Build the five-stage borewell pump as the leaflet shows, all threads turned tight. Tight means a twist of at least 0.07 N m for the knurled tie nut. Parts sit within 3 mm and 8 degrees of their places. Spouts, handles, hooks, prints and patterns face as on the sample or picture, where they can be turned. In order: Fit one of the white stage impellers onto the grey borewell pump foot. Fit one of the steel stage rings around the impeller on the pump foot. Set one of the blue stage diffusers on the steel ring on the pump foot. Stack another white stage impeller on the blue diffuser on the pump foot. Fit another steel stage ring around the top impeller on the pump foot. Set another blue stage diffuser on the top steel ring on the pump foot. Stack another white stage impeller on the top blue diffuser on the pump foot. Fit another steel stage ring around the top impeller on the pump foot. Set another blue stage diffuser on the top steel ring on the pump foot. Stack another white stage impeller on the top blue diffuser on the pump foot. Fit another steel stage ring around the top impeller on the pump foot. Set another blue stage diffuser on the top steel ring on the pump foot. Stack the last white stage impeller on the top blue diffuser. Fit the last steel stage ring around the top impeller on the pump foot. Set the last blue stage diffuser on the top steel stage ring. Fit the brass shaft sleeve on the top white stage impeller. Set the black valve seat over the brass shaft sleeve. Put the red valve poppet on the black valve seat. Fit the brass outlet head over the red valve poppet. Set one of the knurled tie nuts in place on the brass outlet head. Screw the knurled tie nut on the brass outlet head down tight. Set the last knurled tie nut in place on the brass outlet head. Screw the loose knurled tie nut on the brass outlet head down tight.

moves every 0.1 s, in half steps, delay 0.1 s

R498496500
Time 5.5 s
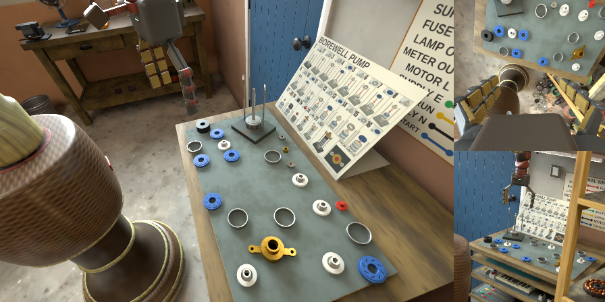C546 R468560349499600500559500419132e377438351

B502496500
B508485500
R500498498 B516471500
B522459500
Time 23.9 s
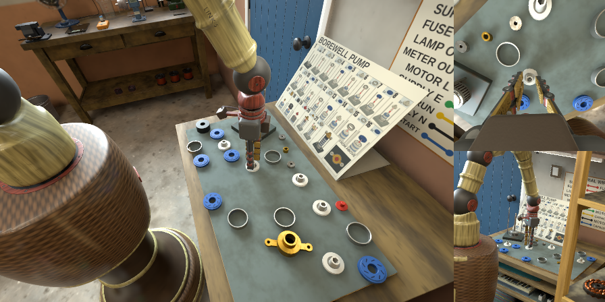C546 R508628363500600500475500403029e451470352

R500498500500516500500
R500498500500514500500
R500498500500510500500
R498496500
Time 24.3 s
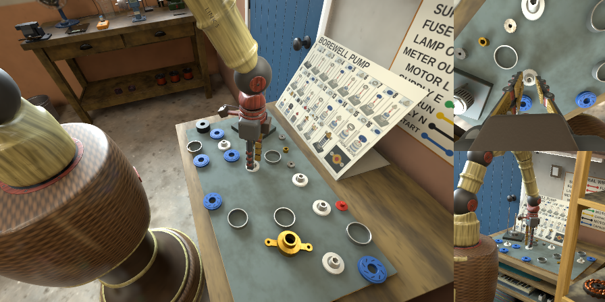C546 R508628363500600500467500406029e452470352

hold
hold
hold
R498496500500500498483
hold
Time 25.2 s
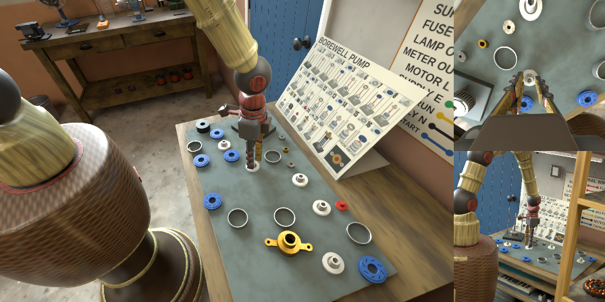C546 R509627363500600500464500407024e452470352

hold
hold
R496490501
R496474501
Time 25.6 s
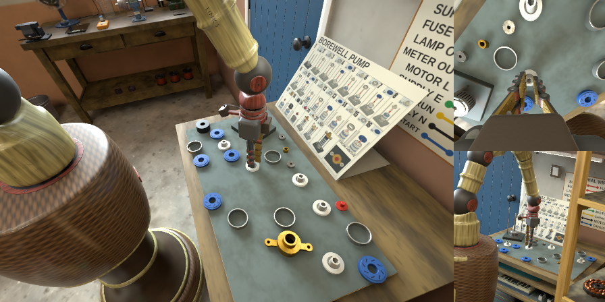C546 R509627363500600500464500407015e452470352

R498450502
R497424508500498500500
R497404519500496500500
R501392532500494500500
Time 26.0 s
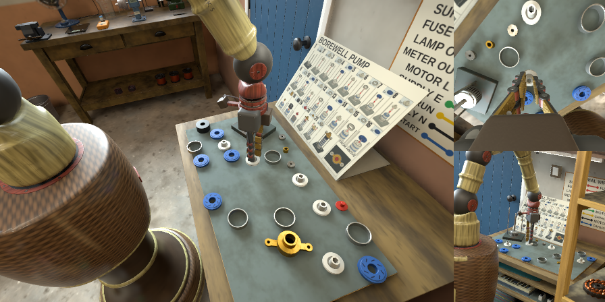C546 R509619364500600500464500407015e446464351

R503390546500494502500
R504396558500494502500
R506402568500494502500
R507408578500494500500
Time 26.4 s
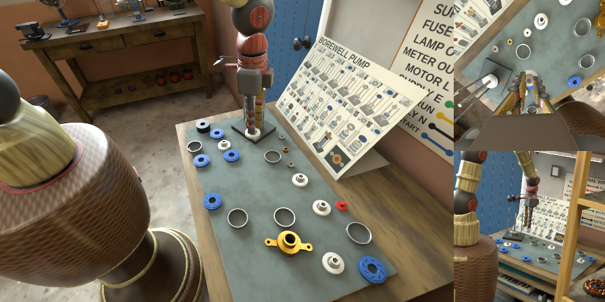C546 R510597372501600500468500405015e435454353

R508416586500494500500
R508428594500494502500
R508444596502494502500
R509464592502494500500
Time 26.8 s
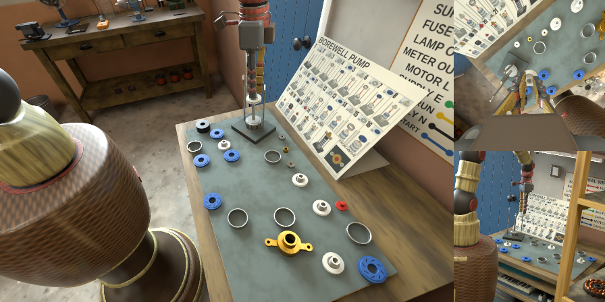C546 R512580390500600499472499404015e430451358

R507492574
R506518554502498500500
R502534528502498500500
R499530510
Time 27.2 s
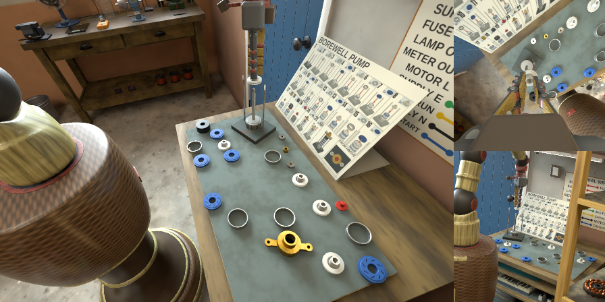C546 R514577407500600499475499403015e433453365

R500516500
hold
R497500496
hold
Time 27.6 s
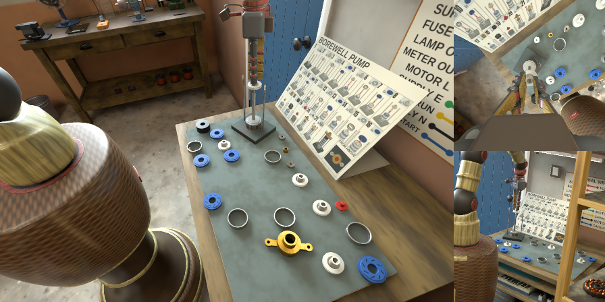C546 R514582408500600500476500403015e435455367

R500498498
hold
hold
R499496496
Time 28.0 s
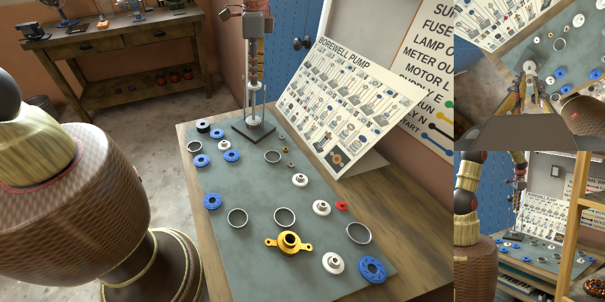C546 R514582408500600500476500403015e435455367

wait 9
R498498498
hold
hold
hold
R498504498
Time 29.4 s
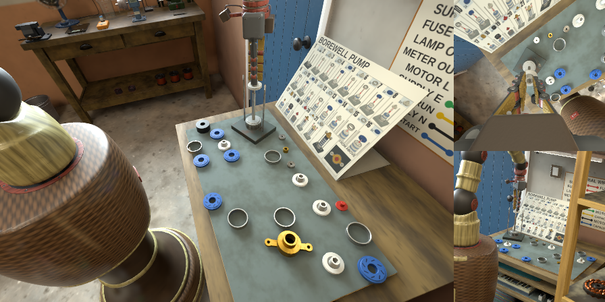C546 R514583408500600500476500403015e435455367

R496514499
R496524501
R498528500
R500528498
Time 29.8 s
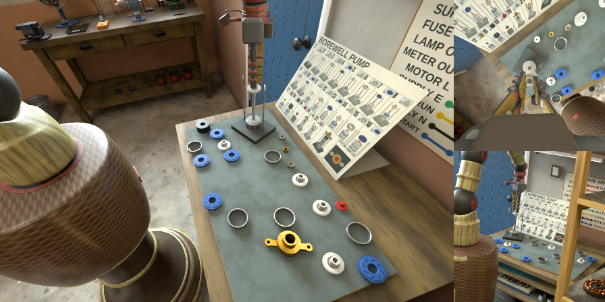C546 R514586408500600500476500403015e436456367

R499522496
R499510496
hold
hold
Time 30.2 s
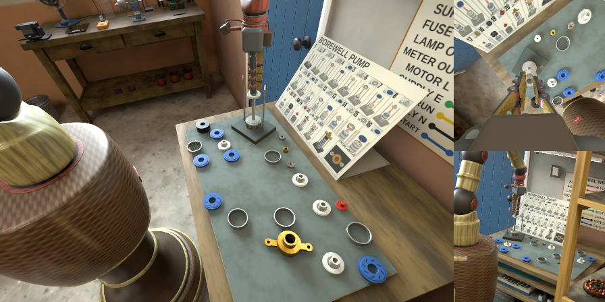C546 R514591408500600500476500403015e438458368

R500506498
R500520498
R502542498
R502556498
R502566498
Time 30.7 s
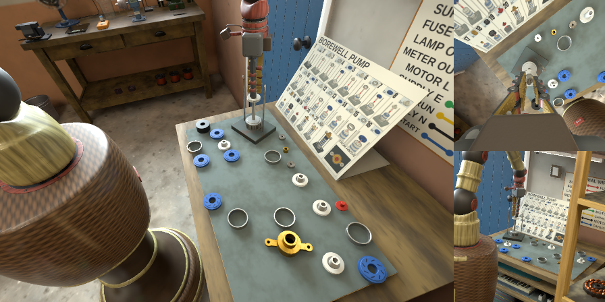C546 R513594408500600500476500403015e440460369

R502566498
R502560498
R502550498
R502536498
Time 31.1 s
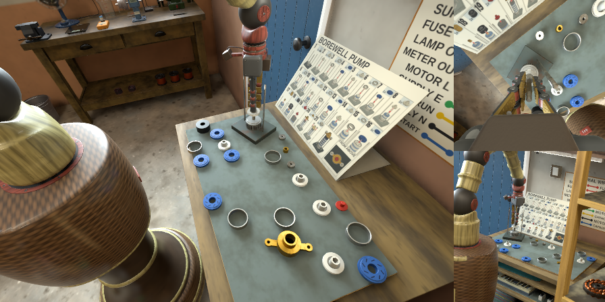C546 R513608408500600500476500403015e445467372

R502522498
R500508498
hold
hold
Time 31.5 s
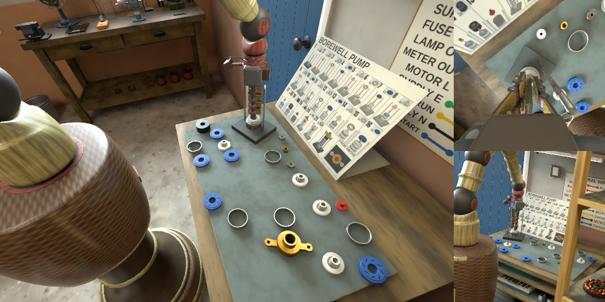C546 R514615408500600500476500403015e448470373

R500498498500500500513
hold
hold
hold
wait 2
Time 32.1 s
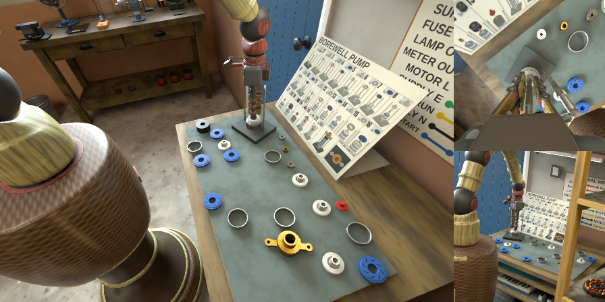C546 R514616408500600500476500403018e448471374

R497496496
hold
hold
hold
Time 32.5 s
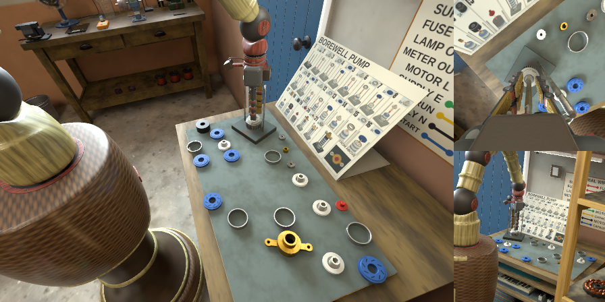C546 R514616408500600500476500403028e448470373

R498484500500500500538
R498466500
R498436498
R495414497
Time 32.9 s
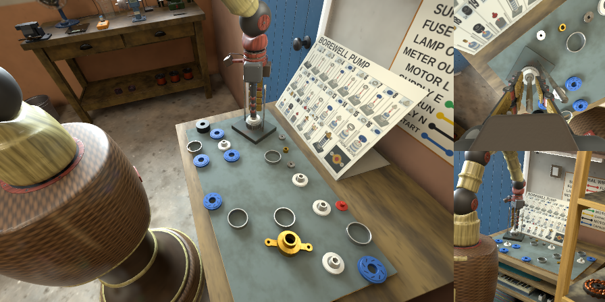C546 R514611408500600500476500403028e446469373

R500394498
R499386496
R501386492
R503394481
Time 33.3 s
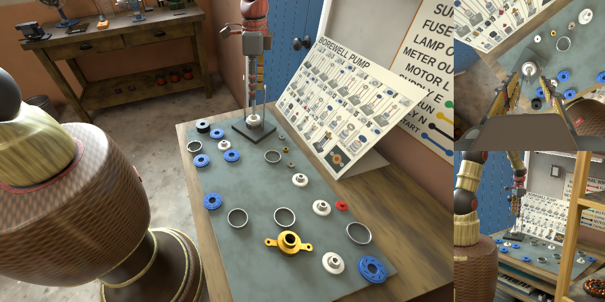C546 R514590408501600500476500403055e438459368

R512414456
R520438428
R527470407
R531498396
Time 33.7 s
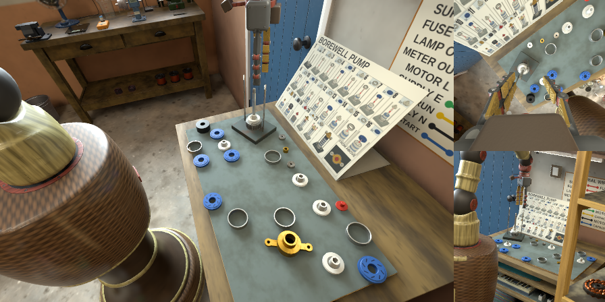C546 R517574397501600500476500403066e432452362

R531530396
R529554407
R523576424
R518592443
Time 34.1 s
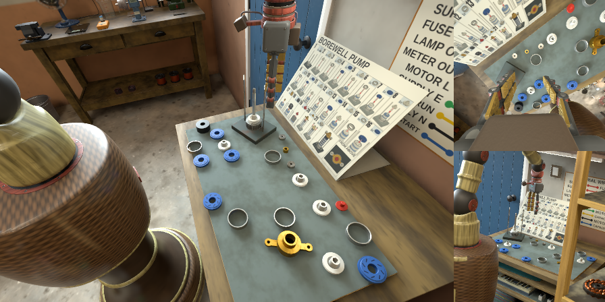C546 R524582377500600501476501403066e437454354

R509604464
R504608483
R499606494
R498600500
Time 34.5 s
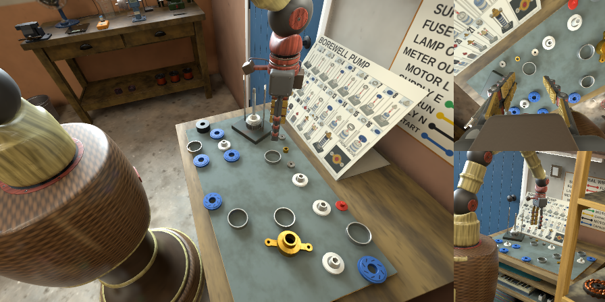C546 R526604370499600500476500403066e448463353

R496584503
R496566503
R496544503
R496526503
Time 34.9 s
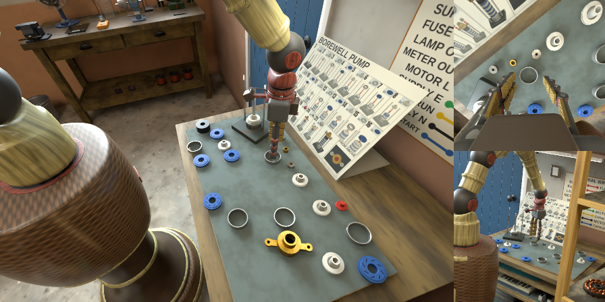C546 R526620370499600500476500403066e456472354

R496510503
hold
hold
R498496500
hold
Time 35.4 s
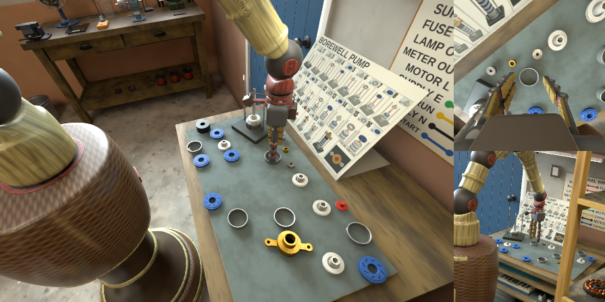C546 R526623370500600500476500403066e457474355

hold
hold
R496496503
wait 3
R498510500
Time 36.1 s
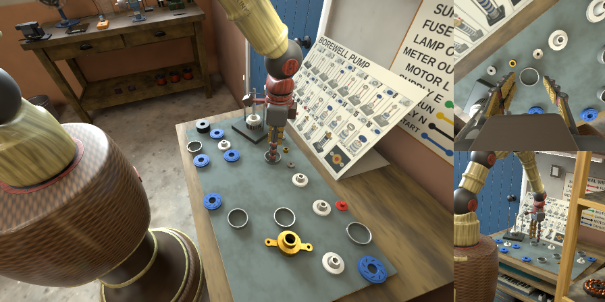C546 R526623370500600500476500403066e457474355

R498522502
R498528502
R500520502
R496510501
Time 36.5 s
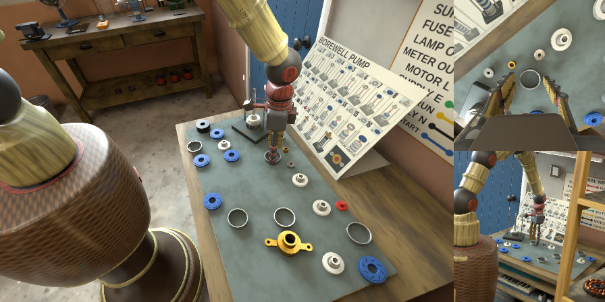C546 R526628371500600500476500403066e459477356

hold
hold
hold
R498498500500500500481
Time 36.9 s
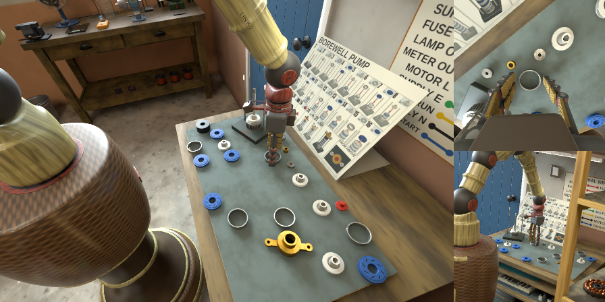C546 R526629371500600500476500403066e460478356

hold
R498496500
hold
hold
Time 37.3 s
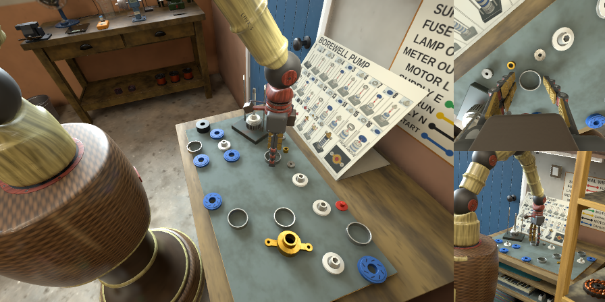C546 R526629371500600500476500403066e460478356

hold
hold
hold
R498494500
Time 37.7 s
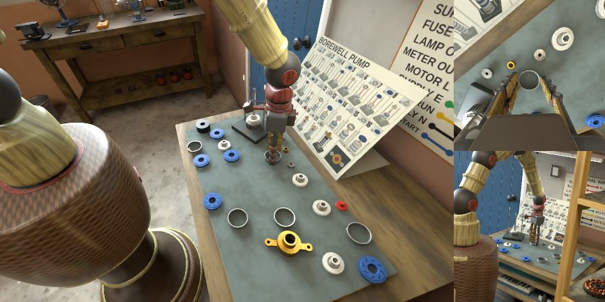C546 R526629371500600500476500403052e460478356

R498484500
R498466500
R496440501
R496416499
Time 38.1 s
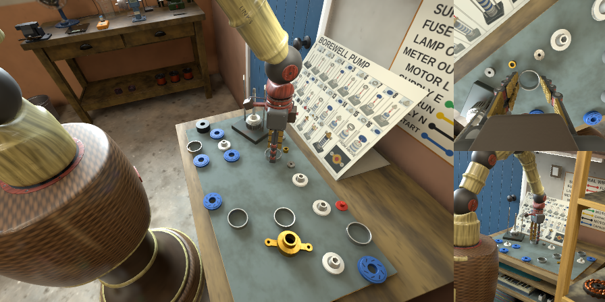C546 R526625371500600500476500403052e459476355

R496396501
R494388503
R494386511
R491390520
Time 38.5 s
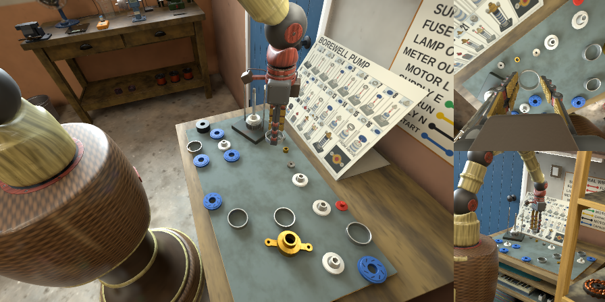C546 R526607371501600500476500403052e450465353

R487394536
R481400551
R475410566
R471424579
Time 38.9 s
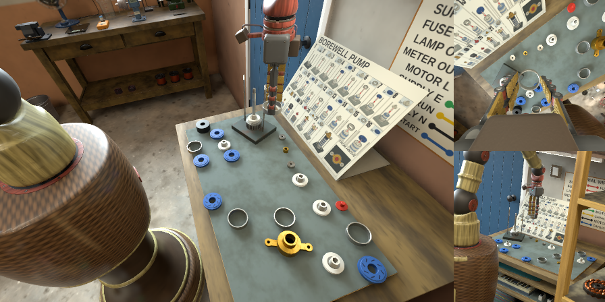C546 R523583379500600500476500403052e439456354

R469442589
R468462596
R469492591
R475518578
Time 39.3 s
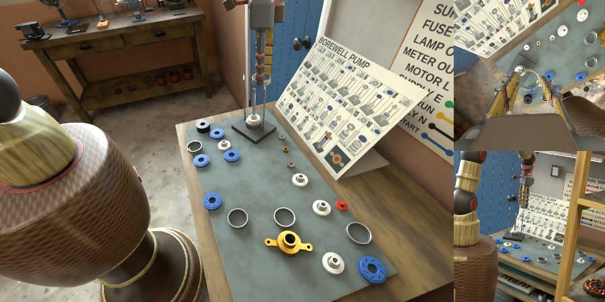C546 R517573398500600499476499403052e432452360

R483538551
R490546526
R495540507
R498526500
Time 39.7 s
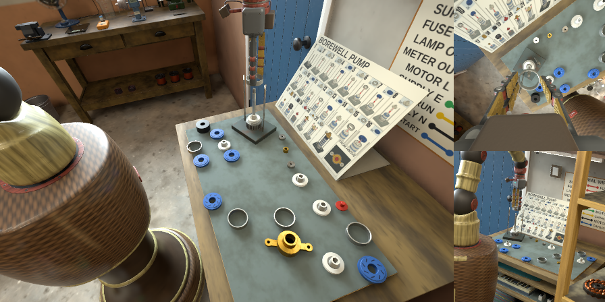C546 R514582408500600499476499403052e434455366

hold
R498500498
hold
hold
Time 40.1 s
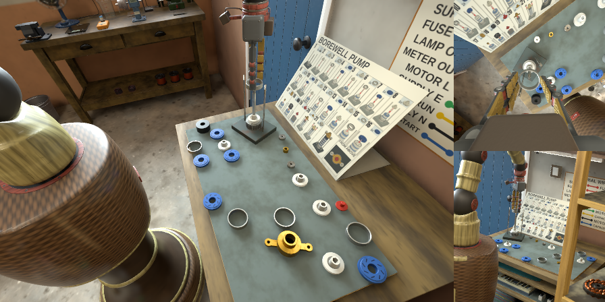C546 R514584408500600500476500403052e435456367

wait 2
R499496496
hold
R499496496
hold
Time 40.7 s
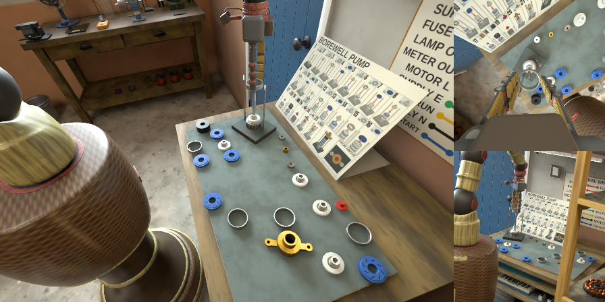C546 R514584408500600500476500403052e435456367

hold
hold
R498506498
R496520499
R496544499
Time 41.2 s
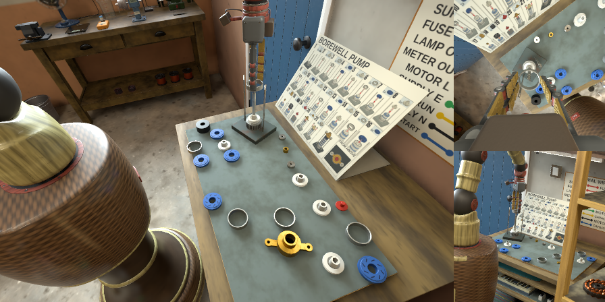C546 R514585408500600500476500403052e436456367

R498562498
R500580498
R500584498
R498580498
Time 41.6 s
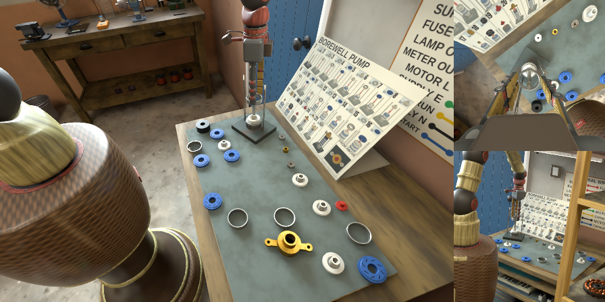C546 R514600408500600499476499403052e441462370

R498568498
R498550498
R497538496
R500526498
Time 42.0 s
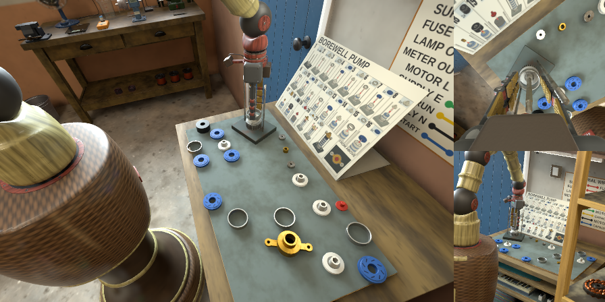C546 R514614408500600500476500403052e447469373

R498518498
R500508500
R500500498
hold
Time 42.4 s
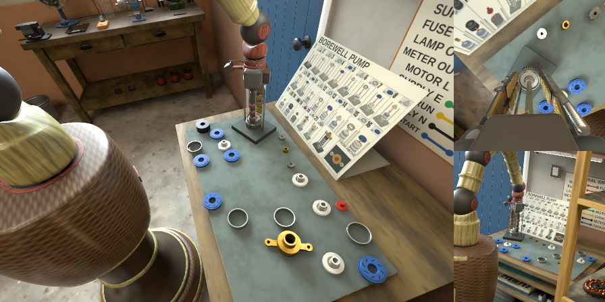C546 R514618408500600500476500403052e448472374

hold
R498498498500502500513
hold
hold
hold
